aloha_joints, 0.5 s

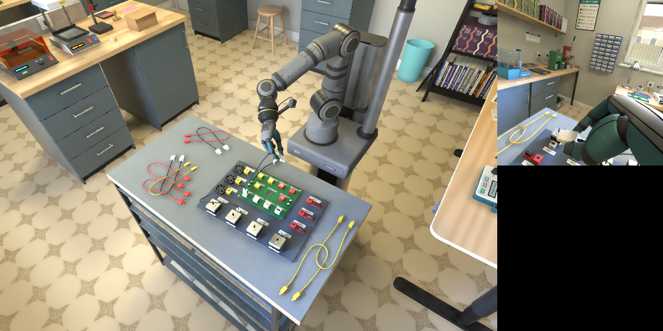R joints 36 -11 15 124 70 54 -54, 446 39 1082, 10 60 -79, 98 8 18, 5, tips 13 27 104, 13 51 105, 6 37 52. Torso joints 511. Base. Camera 1006 405 1758, -51 -45 -73, -62 78 -5
[0.625, -0.200, 0.263, 2.167, 1.225, 0.942, -0.940, 0.06, 0.013, 0.027, 0.104, 0.013, 0.051, 0.105, 0.006, 0.037, 0.052, 0.511, 0.000, 0.000, 0.000]

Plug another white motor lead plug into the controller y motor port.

[0.581, -0.140, 0.349, 2.053, 0.957, 0.864, -1.027, 0.00, 0.015, 0.046, 0.097, 0.016, 0.032, 0.097, 0.006, 0.038, 0.052, 0.511, 0.000, 0.000, 0.000]
